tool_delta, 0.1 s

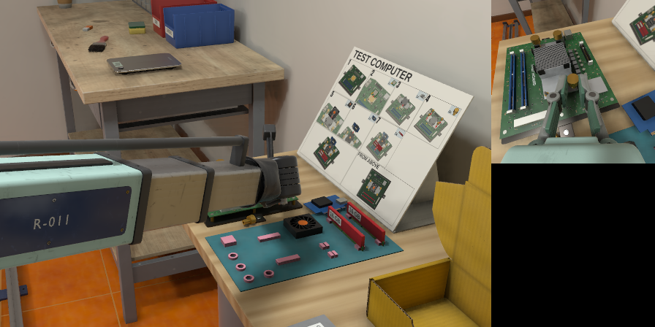R 31 570 1150, -11 46 88, 99 0 12, 17. Base. Camera 628, 0 42 91, 100 1 0

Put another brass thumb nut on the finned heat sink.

R497500501500499500510 B500500500
